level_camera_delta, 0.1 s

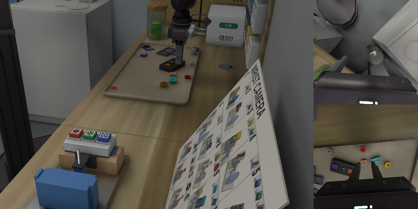R 96 421 1143, 0 100 0, -19 0 -98, 32. L -314 276 1804, 0 100 0, -48 0 88, 110. Base. Camera 1251, 2 47 88, 100 -3 0

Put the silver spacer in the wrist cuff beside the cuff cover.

R524505548500500500500 L500500500
